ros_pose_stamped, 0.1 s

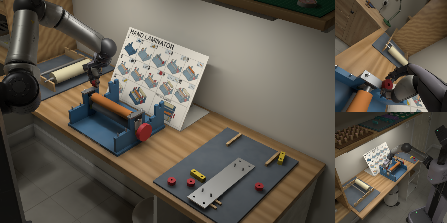R 422 -410 1003, 0 0 -100, 96 27 0, 21, tips 13 22 104, 20 54 105, 6 55 105, -8 35 48. Base. Camera -1004 -232 1779, 80 -27 -54, -30 -95 2
pose: {position: {x: 0.4215, y: -0.4097, z: 1.0028}, orientation: {x: -0.606, y: -0.795, z: 0.002, w: 0.000}}
gripper: {position: 0.0205}
thumb: {thumb_x: 0.0128, thumb_y: 0.0217, thumb_z: 0.1045}
index: {index_x: 0.0201, index_y: 0.0544, index_z: 0.1054}
middle: {middle_x: 0.0057, middle_y: 0.0552, middle_z: 0.1051}
ring: {ring_x: -0.0082, ring_y: 0.0350, ring_z: 0.0476}
base: {forward: 0.0000, left: 0.0000, turn_left: 0.000}

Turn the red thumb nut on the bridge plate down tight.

pose: {position: {x: 0.4199, y: -0.4098, z: 1.0030}, orientation: {x: -0.837, y: -0.548, z: 0.001, w: 0.001}}
gripper: {position: 0.0050}
thumb: {thumb_x: 0.0148, thumb_y: 0.0357, thumb_z: 0.1005}
index: {index_x: 0.0191, index_y: 0.0474, index_z: 0.1034}
middle: {middle_x: 0.0047, middle_y: 0.0482, middle_z: 0.1032}
ring: {ring_x: -0.0081, ring_y: 0.0349, ring_z: 0.0476}
base: {forward: -0.0001, left: -0.0001, turn_left: 0.000}
